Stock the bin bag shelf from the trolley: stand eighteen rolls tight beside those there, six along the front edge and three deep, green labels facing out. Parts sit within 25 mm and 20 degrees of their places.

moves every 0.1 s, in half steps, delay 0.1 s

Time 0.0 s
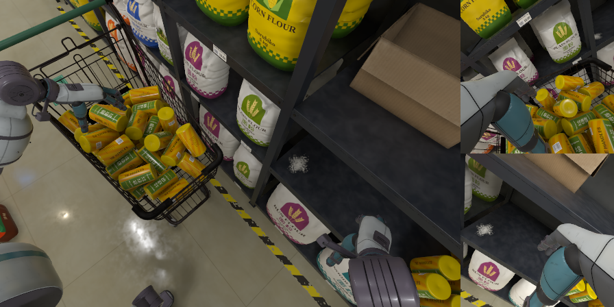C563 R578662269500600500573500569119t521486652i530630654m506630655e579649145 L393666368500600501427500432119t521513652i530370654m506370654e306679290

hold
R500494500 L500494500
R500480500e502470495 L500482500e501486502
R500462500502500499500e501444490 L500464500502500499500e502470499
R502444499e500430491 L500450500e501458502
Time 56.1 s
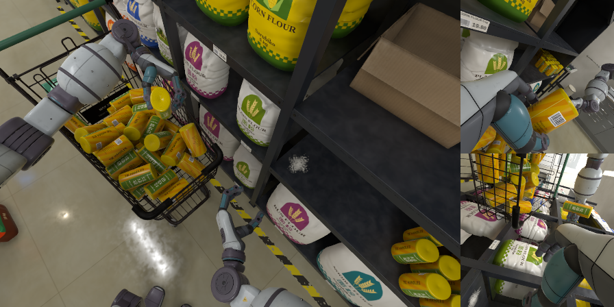C563 R513689302563531571428487569080t521508653i530608655m506608655e577616186 L447653371502540408402485491052t521482653i530409655m506409655e358645329

R401436557503478505500e494494571
R402436559502476503500e492490575
R406432561502476503500e491484578
R408434560503476505500e489480582
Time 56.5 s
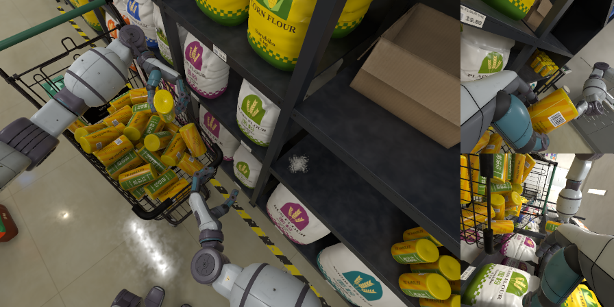C563 R488673317547531582417483554080t521508653i530608655m506608655e575614205 L449654370501538407401486493052t521482653i530409655m506409655e360645329

R411432561503476505500e484476582
R413424564502478503500e482468583 L500498500
R416422567502478503500e480460582 Lt503477497
R420422565502478503500e479454578
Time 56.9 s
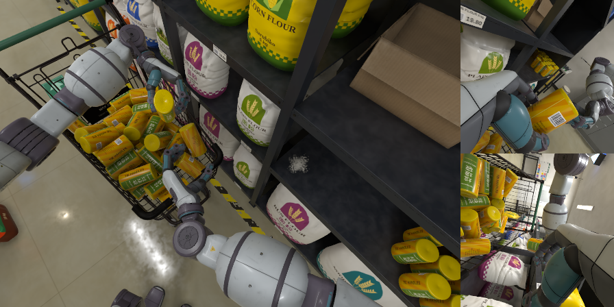C563 R471660328534531589411480541080t521508653i530608655m506608655e572610219 L449654370501538407401486493052t521482653i530409655m506409655e360645329

R430424561502478503500e480454571
R437434554502480503500e479456562
R450446544502484503500e481464549
R461452535502488503500
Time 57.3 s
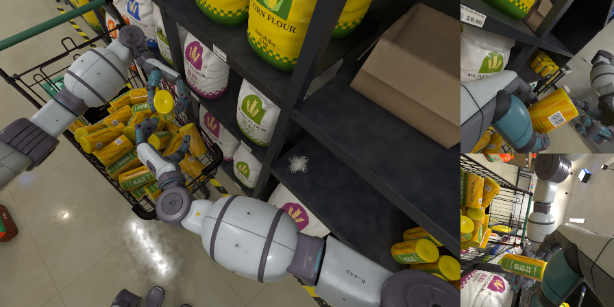C563 R453644343518530594406478526080t521508653i530608655m506608655e566598237 L449655370501537407401486493051t521481653i530409655m506409655e360645329

R475474520
R489490509
R497496502500498500500
hold
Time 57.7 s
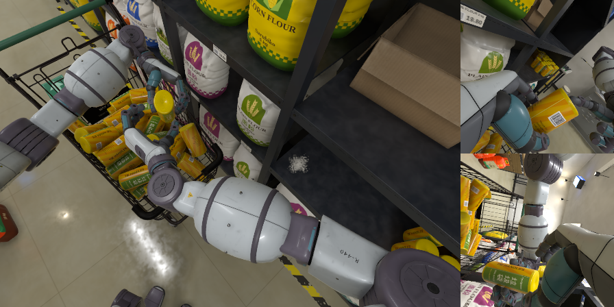C563 R448639347514530594405477522080t521508653i530608655m506608655e565596241 L449655370501538407401486493051t521481653i530409655m506409655e360645329

hold
R503514517505496501500t500501500i500499500m500499500
R504526537511494503500
R509532553e488548507
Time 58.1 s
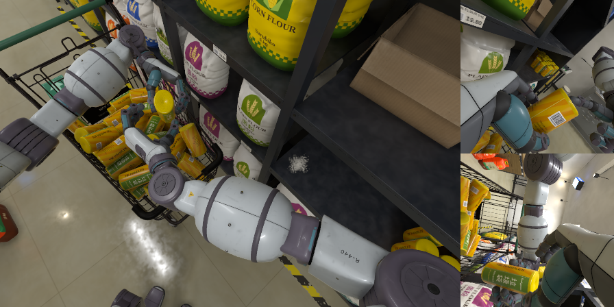C563 R448639348513529595405476520080t521508653i530608655m506608655e565598240 L449654370501538407401486493051t521481653i530409655m506409655e360645329

R508522560e484524519
R507514554502500499500e485514518
R505512539e489512513
R502506520e494506509 L499500498
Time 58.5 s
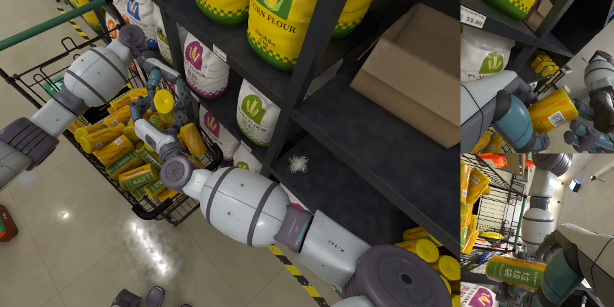C563 R450645361511526596405475518079t521508653i530608655m506607655e561606244 L449655370501538407401486493051t521481653i530409655m506409655e360645329

Re499502503
hold
hold
hold
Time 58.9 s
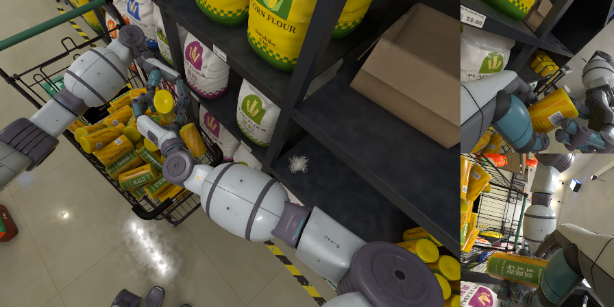C563 R450645362511525596405475518079t521508653i530608655m506607655e561606244 L449655370501538407401486493051t521481653i530409655m506409655e360646329

hold
Rt500504500i500496500m500496500
Rt500506500i500495500m500495500
Ri500495500m500495500 Lt504477496i499515496
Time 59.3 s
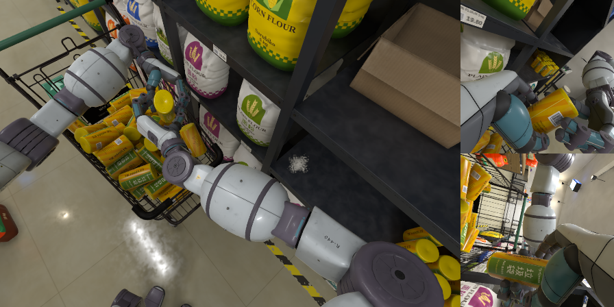C563 R450645362511525596405475518075t522510653i530606655m506606655e561606244 L449655370501538407401486493051t521481653i530409655m506409655e360646329

Rt500505500i500495500m500495500
Rt500504500i500495500m500495500
Rt500504500i500495500m500495500
Rt500504500i500495500m500495500
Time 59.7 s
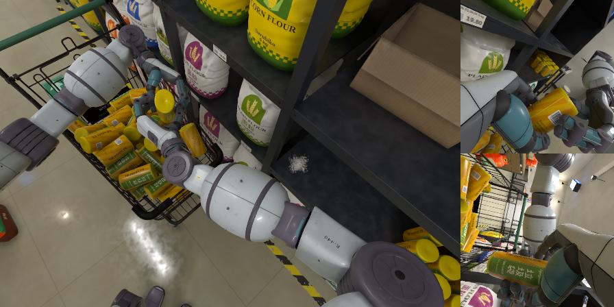C563 R450645362511525596405475518063t522516653i530599655m506599655e561606244 L449655370501538407401486493051t522481653i529409654m505409655e360646329

Rt500504500i500495500m500494500
Rt500504500i500495500m500499500
Rt500499500i500495500 Lt501478497
Rt500504500i500498500m500497499
Rt500513499i500493499m500494499
Rt501523497i500487498m500491498
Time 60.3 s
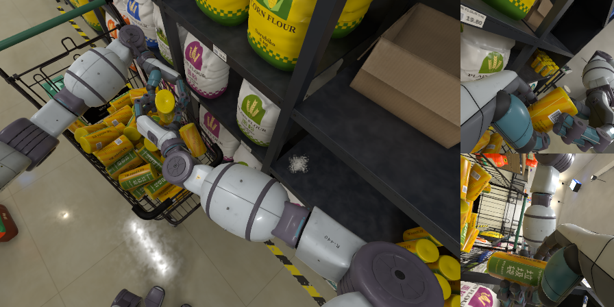C563 R450645362511525596405475518055t522519653i530594655m506596655e561606244 L449655370501538407401486493051t522481653i529409654m505409655e360646329

Rt501523496i500486497
Rt502524496i499484497m500489498
Ri499484497
hold
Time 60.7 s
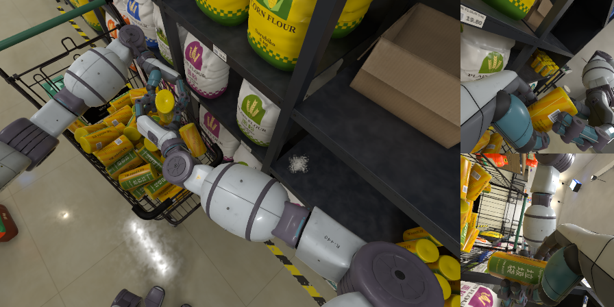C563 R450645362511525596405475518050t521523653i530592654m506594655e561606244 L449655370501538407401486493049t522479653i529409654m505410655e360645329

Rt502523495
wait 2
L500500500t500485498i500511498m501506498
Lt500495499i500504499m500502499
L501500502t500501500i500499500m500499500
hold
Li500499500m500499500
L498498501t500499500m500499500
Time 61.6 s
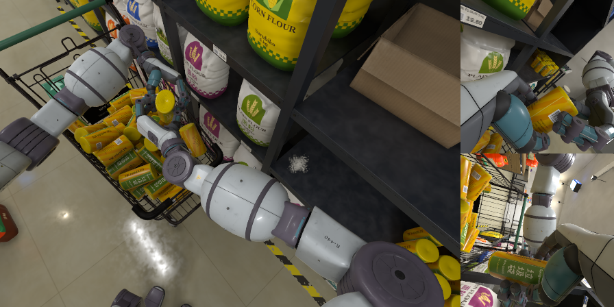C563 R450645362511525596405475518050t521522653i530592654m506593655e561606244 L449655370501538407401486493053t522482653i529408654m505409655e360645329

Lt500502500i500498500m500497500
L499498503t500505500i500493500m500491500
Lt500509500i501488500m500487500
Lt499510500i501487500m500488500
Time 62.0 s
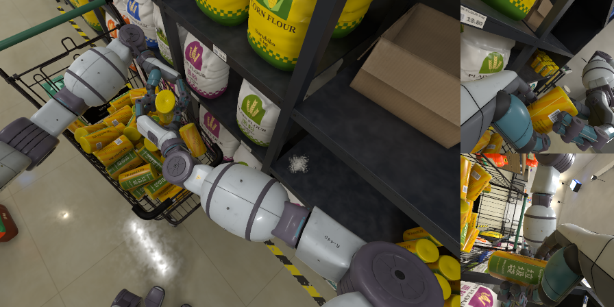C563 R450645362511525596405475518050t522522653i530592654m505593655e561606244 L449654371501538407401486493059t522484653i529405654m505405655e360645329

Lt499510500i501489500m500489500
L500500500t500510500i500490500m500490500
Lt500509500i500492500m500491500
R503500498 L500498504t500505500
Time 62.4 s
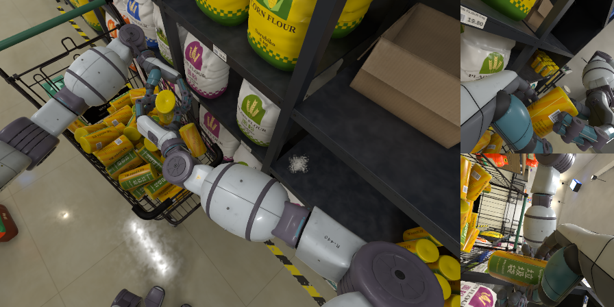C563 R450645362511526596405475518050t522522653i530592654m505593655e561606244 L449654371501538407401486493086t521496653i530389654m505389655e360645329

R521504488498502501500 L500490523
R541510475498506501500e521502462 L500482542502500499500i500499500
R564516459497510502500e532502441 L491478555509500499500
R583522448497512502500e540504422 L477486551516502500500
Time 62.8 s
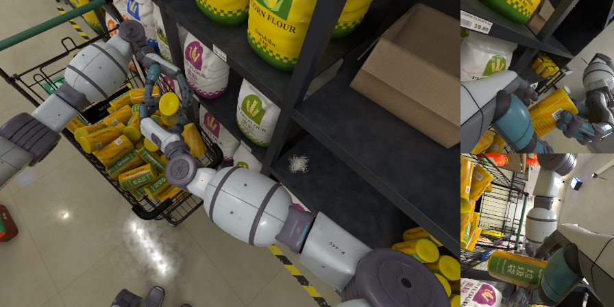C563 R456647359514527595406475521050t522522653i530592654m505593655e565607237 L449652377501538408401487493096t521501653i530384654m505384655e365638333

R590522441495514503500e542504411 L456514512529502499500
R591520442495514503500e539500409 L438538467541502499500
R592524440495516503500e535500404 L422556449548502499500
R599524436497518502500e532498394 L416558457553504496500
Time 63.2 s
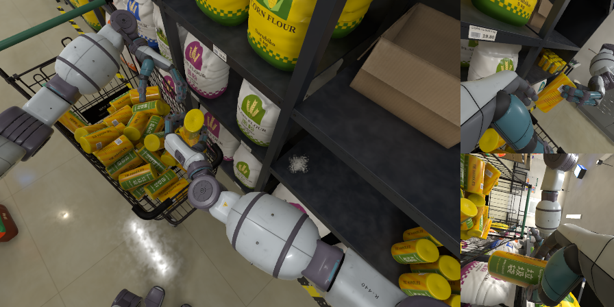C563 R473652348521531593408474530050t522522653i530592654m505592655e572607222 L441656379500555417401488492096t521501653i530384654m505384655e355640331

R607528433494518501500e527494390 L415566472556506496500
R610532431492520502500e523492391 L419570486555506497500
R610534431492520502500e518492394 L421572501555506497500
R609534432492520502500e513490394 L420570515555506497500
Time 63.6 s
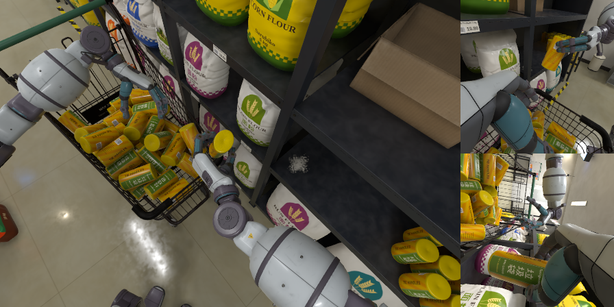C563 R496658334532535588413474542050t522522653i530592654m505592655e578606199 L423671374499584445401493492096t521501653i530384654m505384655e328646320

R607534433494520501500e507486400 L421570531555508497500
R604530432494522501500e503484405 L422568545555508497500
R606534431492522502500e499482409 L432566553548508499500
R606536431492522502500e497482413 L444558557541508499500
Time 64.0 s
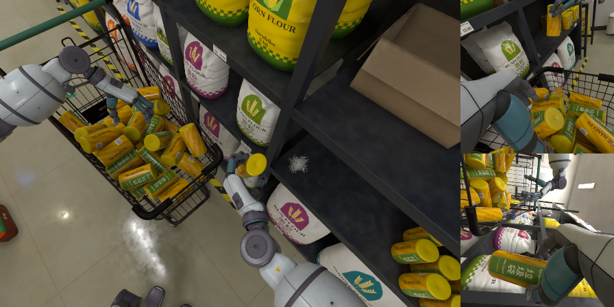C563 R519665319544540580421475556050t522522653i530592654m505592655e580603177 L407686382499599483400498495096t521501653i530384654m505384655e309647310

R607536433492522502500e494480420 L457542556533506501500
R606538431492522502500e491480426 L469534545526504501500
R607536433492522502500 L480520529516502500500
R606536431491524501500
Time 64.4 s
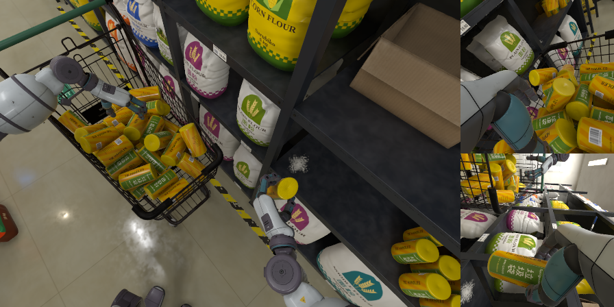C563 R543673305555546570431477569050t522522653i530592654m505592655e579599159 L397696394499600509400499499096t521501653i530384654m505384655e303648305

R603538431491524501500 L498502501
R603538431491524501500
R603540431492524502500
R604540432491526501500
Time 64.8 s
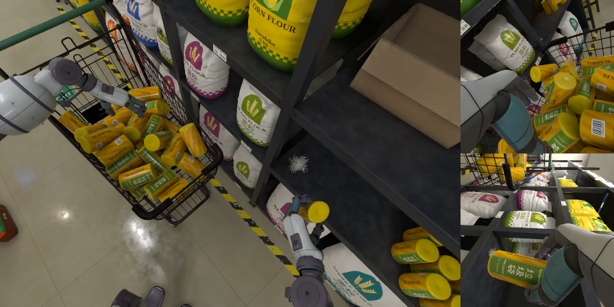C563 R566682290565551557444481581050t522522653i530592654m505592655e576595147 L395698396499599511400499500096t521501653i530384654m505384655e303648305

R604542432491526501500
R601544432489526502500t500524495m501492498
R600544430489528502500
R599544431489528502500
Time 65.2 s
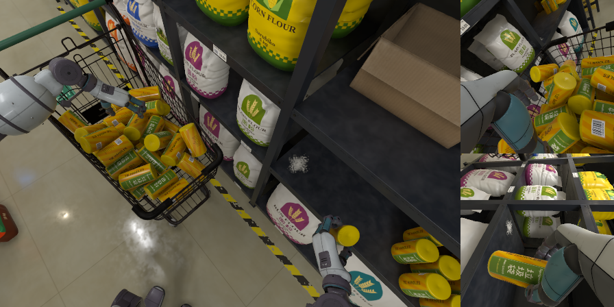C563 R589691275573555540461486591050t522522653i530592655m506592655e574593140 L396698396499599511400499500096t521501653i530384654m505384655e303648305

R600546433488530500500
R597550432488532500500
R596552438488532500500
R598552446488530500500e508510525
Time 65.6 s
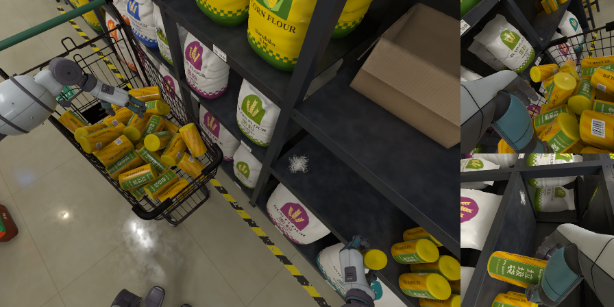C563 R611702259579558519481494598050t521522653i530592655m506593655e574593139 L396698396499599511400499500096t521501653i530384654m505384655e303648305

R594544474491522501500
R589530507
R573522524
R556512527499500498500
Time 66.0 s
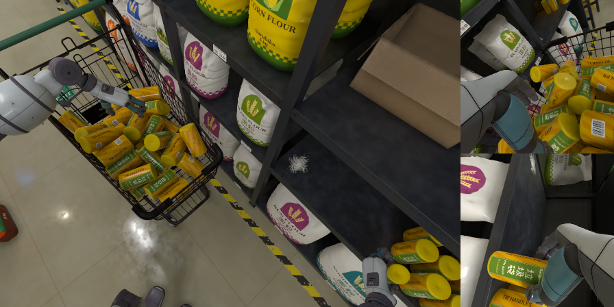C563 R633712253581559503497500600050t521522653i530592655m506593655e576597147 L396698396499599511400499500096t521501653i530384654m505384655e303648305

R533506520
hold
hold
hold
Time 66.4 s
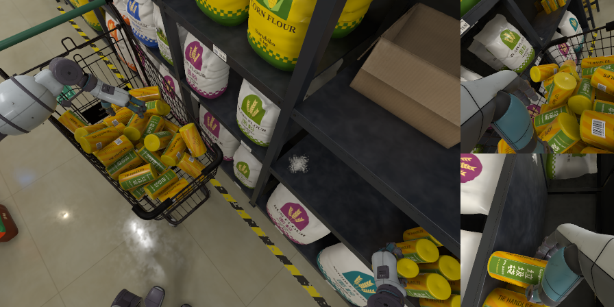C563 R639714256581559503497500600050t521522653i530592655m506593655e577599150 L396698396499599511400499500096t521501653i530384654m505384655e303648305

hold
R514502503499502498500 L498512501t500499500i500503500m501502500
R526504505495502496500 L496522500t500495500i500506500m501505500
R535506507494502494500 L496528498t500492500i500509500m500508500
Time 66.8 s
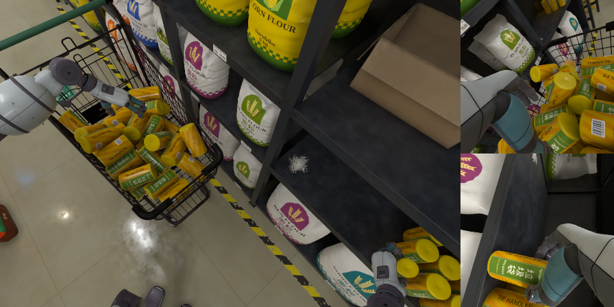C563 R640714256581558502497500600050t521522653i530592655m506593655e577599151 L395698396499599511400499499096t521501653i530384654m505384655e303648305

R535506504495502496500 L497526499t500490500i500511500m500510500
R527510502 L496528500500502500500t500489500i500511500m500511500
R517512501 L496526500t500490500i500506500m500510500
R509508499 L497526502t500492500i500505500m500505500
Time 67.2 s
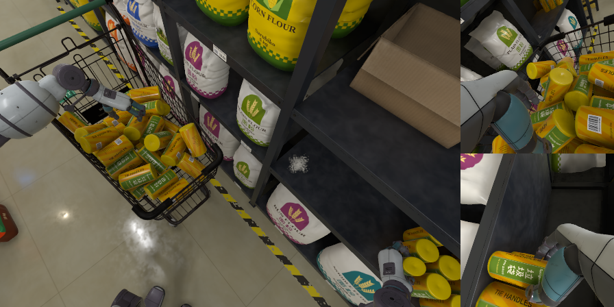C563 R648716257583556499498504600050t521522653i530592654m506593655e578602156 L394705396499599511400499500070t521489653i530399654m506397655e304650303

Rt503524495m500492498 L498526504t500497500m500503500
L499528505t500498500
L499526510501500502500t500497500i500503500m500503499
L500524512t500500499i500501500m500501500
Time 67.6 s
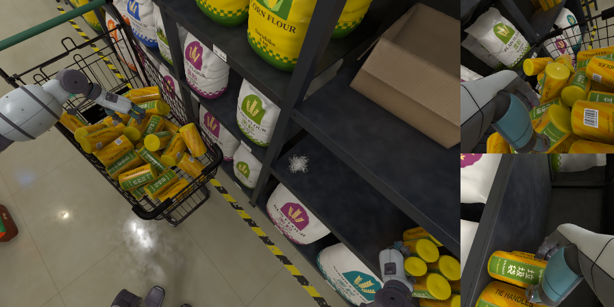C563 R648716257583556499498503600050t521522653i529592654m506593655e578602156 L394710396499599511400499500062t521483653i530402654m506401655e305652303

L501524513t500499500i500499500
L503524512i500499500
L502524511
L500522512
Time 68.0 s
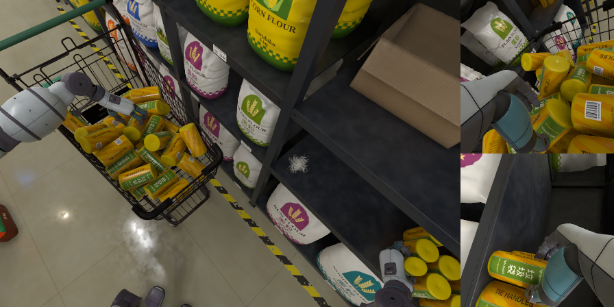C563 R648716257583556499498503600050t521522653i529592654m506593655e578602156 L394716399498599511400498500060t521482653i530402654m506402655e308654304

L500520512
L502512508
hold
hold
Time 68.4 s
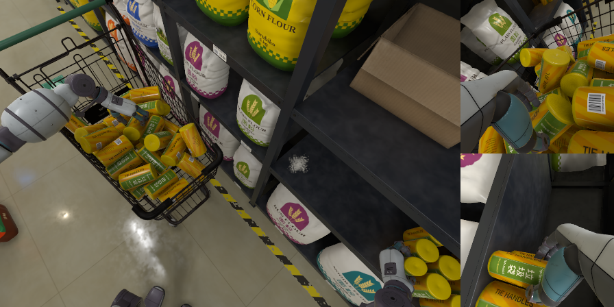C563 R648716257583556499499503600050t521522653i529592654m506593655e578602156 L394720401498599511400498500059t522482653i530402654m506402655e311655305

L500500500
Lt500502500i500499500m500499500
L497504499t500505500i500495500m500495500
L495506499t500509500i500492500m500492500
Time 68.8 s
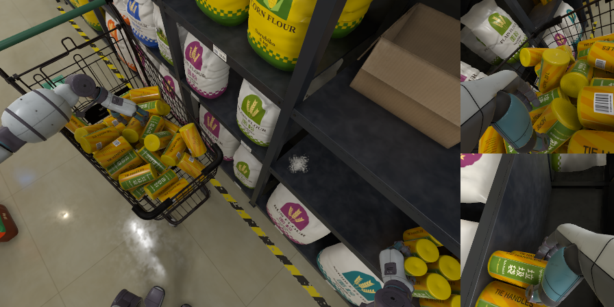C563 R648716257583556499498503600050t521522653i529592654m506593655e578602156 L394720401498599511400498500060t521483653i530402654m506401655e311655304

L493508497t500510500i500490500m500490500
L495508496
L495508496t500504500
L496508498
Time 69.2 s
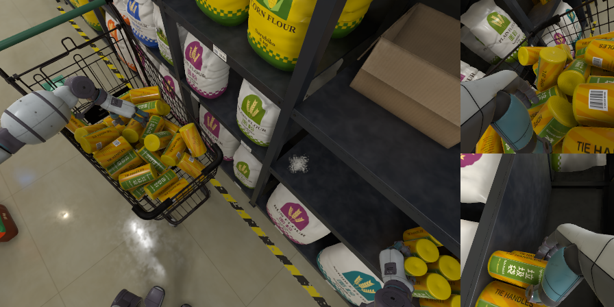C563 R648716257583556499498503600050t521522653i529592654m506593655e578602156 L392722400498599511400498500081t521493653i530391654m506391655e310655304

L496510498499502498500
L497512495
L497512495
L497510495
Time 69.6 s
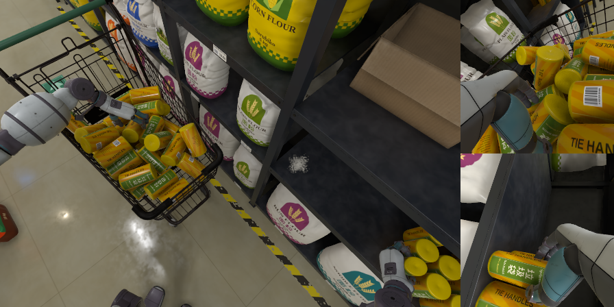C563 R648716257583556499498503600050t521522653i529592654m506593655e578602156 L391724399499599511400499501082t521494653i530391654m506391655e310656302

L497510495
L498510497
L500510496
L500510496
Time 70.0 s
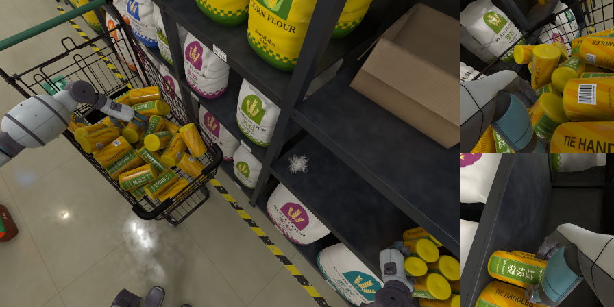C563 R648716257583556499498503600050t521522653i529592654m506593655e578602156 L391726398499599511400499501082t521494653i530391654m506391655e310657302

L500512496i500499500
L500514496500502500500
L501516495
L501516495
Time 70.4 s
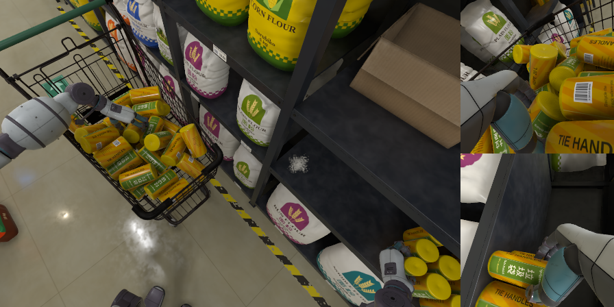C563 R648716257583556499498503600050t521522653i529592654m506593655e578602156 L390728397500599511400500502082t521494653i529392654m506391655e310658301

L501516495
L501516495i501498501
L500516493
L500516496
